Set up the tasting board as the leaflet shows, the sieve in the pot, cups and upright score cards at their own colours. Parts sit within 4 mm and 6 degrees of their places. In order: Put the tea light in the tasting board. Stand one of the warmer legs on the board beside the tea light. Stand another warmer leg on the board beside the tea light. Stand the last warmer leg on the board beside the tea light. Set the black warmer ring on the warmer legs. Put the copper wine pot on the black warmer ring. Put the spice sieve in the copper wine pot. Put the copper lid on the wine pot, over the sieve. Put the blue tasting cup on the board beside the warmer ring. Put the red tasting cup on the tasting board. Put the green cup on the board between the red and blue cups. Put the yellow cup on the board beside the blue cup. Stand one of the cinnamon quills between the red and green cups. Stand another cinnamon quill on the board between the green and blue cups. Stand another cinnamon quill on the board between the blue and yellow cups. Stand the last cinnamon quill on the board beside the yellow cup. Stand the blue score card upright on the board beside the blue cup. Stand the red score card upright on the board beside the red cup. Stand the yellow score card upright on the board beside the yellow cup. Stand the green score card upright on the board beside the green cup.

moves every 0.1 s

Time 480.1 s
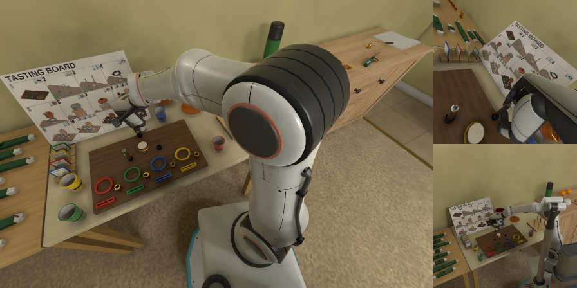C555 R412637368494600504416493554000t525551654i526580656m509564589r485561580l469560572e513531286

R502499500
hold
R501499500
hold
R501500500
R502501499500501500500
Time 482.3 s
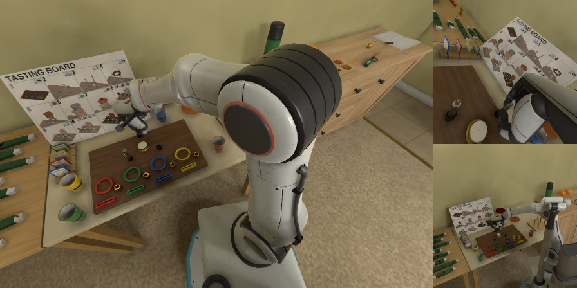C555 R413641368494600504417493555005t524547654i525583656m509564589r485561580l469560572e512531287

R501499500i499506500m500499508r500500505l500500504
Rt500499501m500499508r500498505l500498505
Rm499500509r501495506l501497508
R501496500m500500503r500496506
R501487500m500500503r500498505l501500502
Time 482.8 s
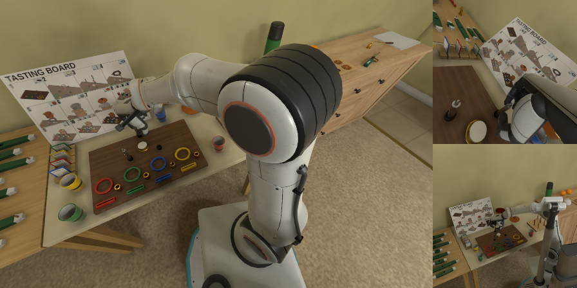C555 R413640368494600504417493555009t524545655i525589657m509563600r486556589l469556582e512531287

R505477501t500499500i500501500m500500503l501500502
R516469505r500500503
R528468509m500500503
R540480514499500499500r500501502l500499502
R548494518m500499502
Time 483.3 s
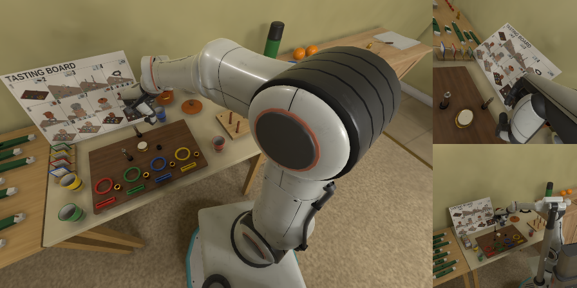C555 R426627373495600504417493555011t524544655i525590657m509562604r486556593l469555584e520529282

R552500519
R552500519
R552500519
R552501519
R551501519499500498500
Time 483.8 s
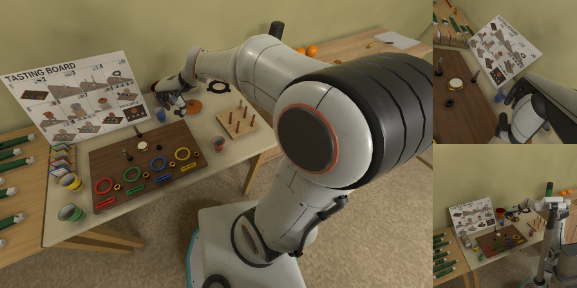C555 R451628382494600504417493555010t524544655i525590657m509562605r486557594l469555585e526528279

R551500519
R551500519
R551500519
R551501519499500498500
R551501519
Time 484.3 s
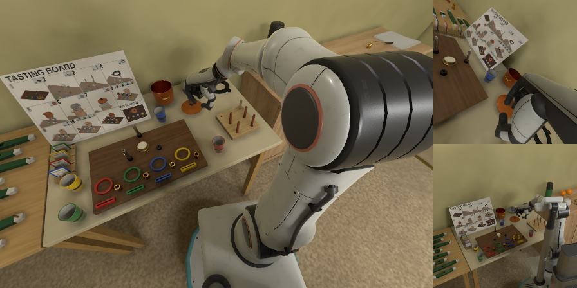C555 R481628394495600503417494555010t524544655i525590657m509562605r486557594l469555585e528529282

R551501519
R552500519
R551500519
R551500520499500498500
R551501519
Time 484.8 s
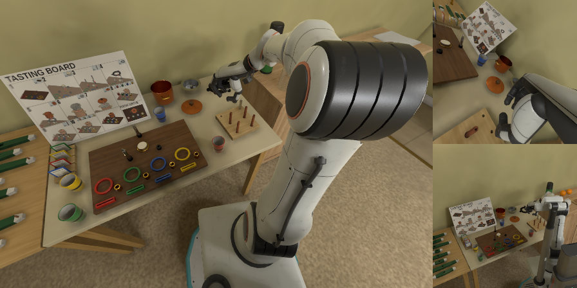C555 R508628405496600502417495555010t524544655i525590657m509562605r486557594l469555585e531531291

R549502518
R542504516
R533507512
R519510506
R507510502
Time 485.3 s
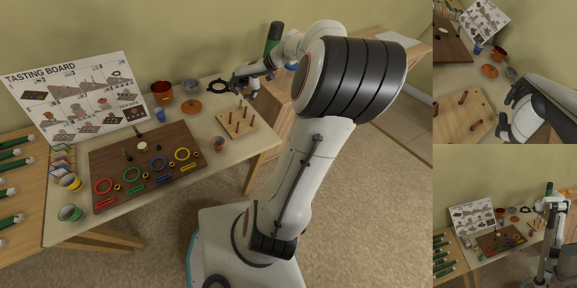C555 R525631411496600501417496555010t524544655i525590657m509562605r486557594l469555585e536534301

R501507500500500499500
hold
R500500499
hold
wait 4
R499500498
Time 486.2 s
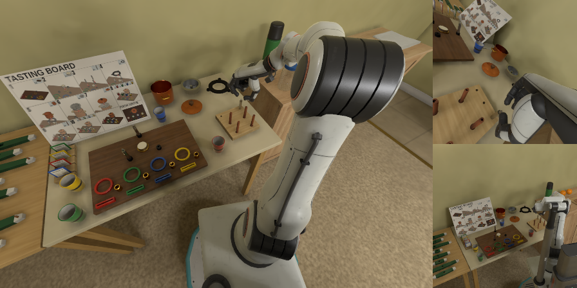C555 R526633411497600501416497555010t524544655i525590657m509562605r486557594l469555585e537534302

hold
R500499499
hold
hold
R500505499
R500512499500500499500
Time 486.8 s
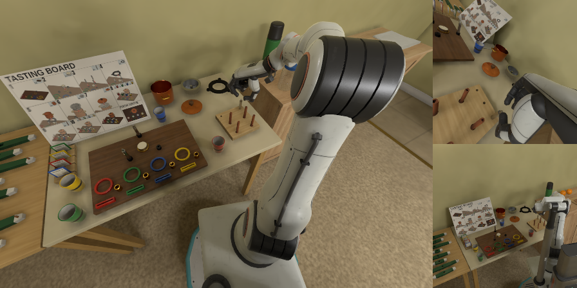C555 R525633411497600501416497555010t524544655i525590657m509562605r486557594l469555585e537534302

R501518499
R501520499
R500516499
R500510499
R500505499
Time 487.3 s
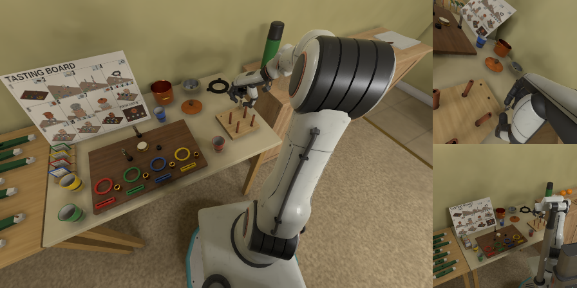C555 R526643411498600501416498555010t524544655i525590657m509562605r486557594l469555585e537536305

R500502499
R500500499
R500500499
Rt500504500i500496500
Rt500505500i501495500
Ri501495500
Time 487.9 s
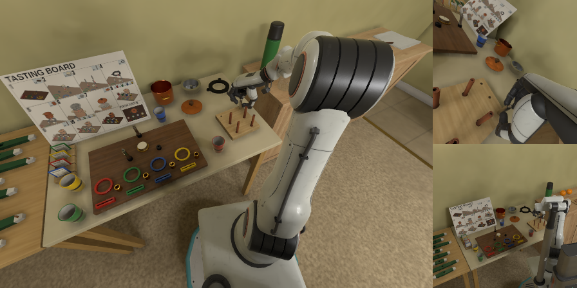C555 R526644411498600501416497555006t524547655i525587657m509561605r486557594l469555585e537536305

Rt500503500i501495500
Ri500495500
Rt500503500i500495500
Rt500499500i500494500
Rt500501499i500498499l501500499
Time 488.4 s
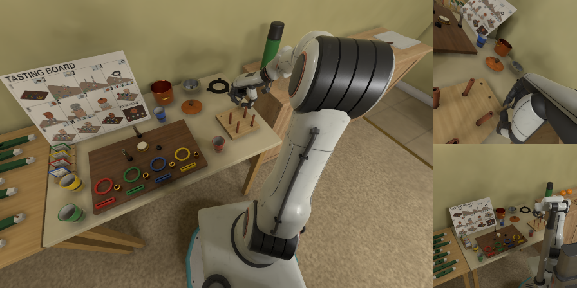C555 R526644411498600501416497555000t524550655i526581657m509561605r486557594l469555585e537536305

Rt501504497i501497497m500500497r500501497l501501497
Rt501507496i501496496m500499495r500500496l501501496
Rt501506497m500500495r500500496l501501496
Ri501495498m500500495r500500496l501501496
Rm500500495r500500496l501501497
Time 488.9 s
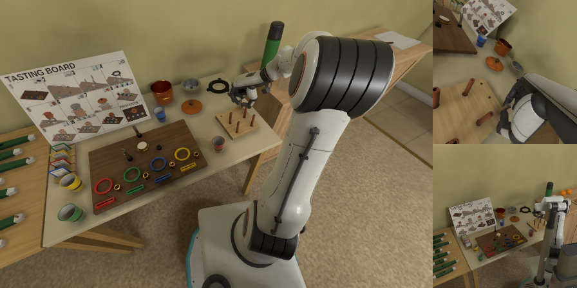C555 R526644411498600501416497555000t525550654i526580656m509561599r486557588l470557580e537536305

Rm500500496r500501496l500501497
Rt500506498m500500496r500501496l500501497
R500496499m500500496r500501496l500501497
R500487499m500500496r499501496l500501497
R498475498
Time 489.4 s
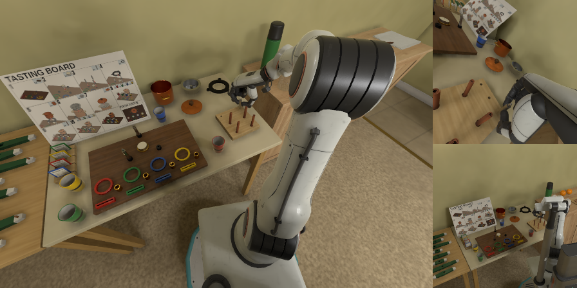C555 R526642411498600501416497555000t524551654i526580656m509561592r486558582l470558574e537535304

R494462495t501505498m500502498r499502498l500501498
R486457490
R474464481
R463477474500500501500m500501499r500502499
R457490471
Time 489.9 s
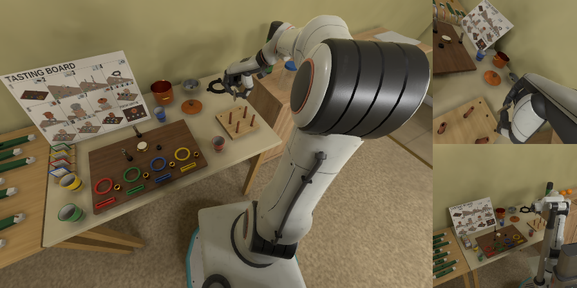C555 R515624403497600502417497555000t524551654i526580656m509564590r486560580l469559573e533530291

R455499469
R455504469
R456504469
R455504469500500502500
R456504470
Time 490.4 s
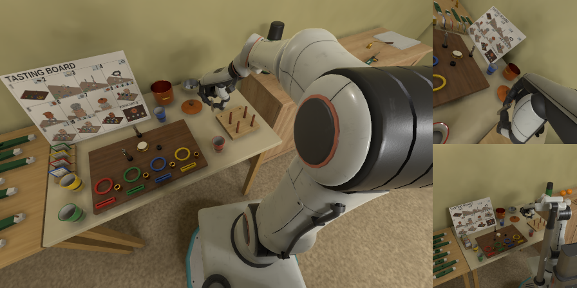C555 R490626387497600502417497555000t524551654i526580656m509564589r486561580l469559572e529528274

R456505469
R456504469501499501500
R455504469
R456504470500500502500
R456504470
